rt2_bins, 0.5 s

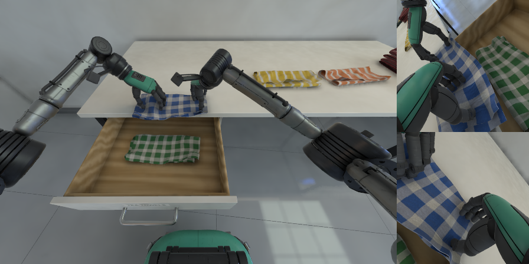R 639 0 797, 1 -1 -100, 95 32 0, 50, tips 15 14 124, 21 79 125, 4 80 125, -13 79 122, -28 82 109. L 616 186 797, 0 0 -100, 5 100 0, 56, tips 15 -11 124, 21 -83 126, 4 -82 125, -12 -77 122, -27 -79 109. Base. Head 0 35. Camera 209 0 1152, 62 0 -79, 0 -100 0

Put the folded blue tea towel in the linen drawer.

0 126 128 128 128 128 127 119 128 128 128 128 128 128 128 127 127 128 128 128 128 128 128 127 129 128 128 128 128 108 128 128 128 128 128 128 128 128 128 128 128 128 128 128 128 128 128 128 128 128
